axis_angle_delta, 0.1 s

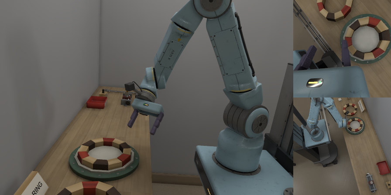R 442 35 1009, 36 63 -68, 87 -50 0, 72. Camera 426 729 1315, -3 -96 -29, -100 1 8

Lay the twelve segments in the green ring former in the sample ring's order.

position: -0.4 0.0 0.9; rotation: -0.08 0.97 0.23 0.1
